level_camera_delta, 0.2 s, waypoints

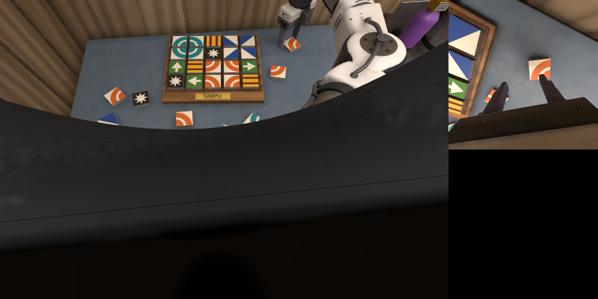R 216 521 640, 0 100 1, 76 -1 65, 64. Base. Head -6 66. Camera 578, 0 91 41, 100 0 0

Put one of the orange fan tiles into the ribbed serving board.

R521516522500509500500 B500500500 E500500
